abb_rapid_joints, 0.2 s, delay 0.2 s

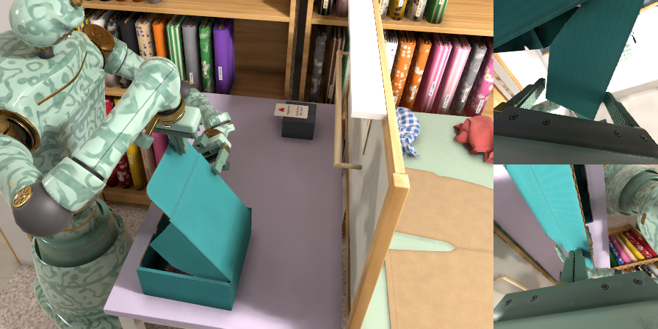R joints 114 44 -70 101 -111 123 117, 479 -162 341, 3 30 -95, -100 9 0, 0. L joints 60 19 -57 93 131 -43 91, 495 -113 210, -3 -100 0, 82 -2 57, 110. Torso joints 249. Base. Camera 742 -868 944, -12 74 -66, 99 17 0
T_ROB_R: MoveAbsJ [114.0,43.9,-70.1,101.1,-110.7,123.2,116.6], vmax, fine, tool0;
T_ROB_R: g_MoveTo 0.5;
T_ROB_L: MoveAbsJ [59.7,19.2,-57.5,93.5,131.3,-42.9,90.8], vmax, fine, tool0;
T_ROB_L: g_MoveTo 109.6;
Set_torso [248.6];
Set_base [0.0,0.0,0.0];

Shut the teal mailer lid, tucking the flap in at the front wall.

T_ROB_R: g_MoveTo 5.3;
T_ROB_L: MoveAbsJ [59.7,19.3,-57.6,93.8,130.8,-42.3,91.0], vmax, fine, tool0;
T_ROB_L: g_MoveTo 102.2;
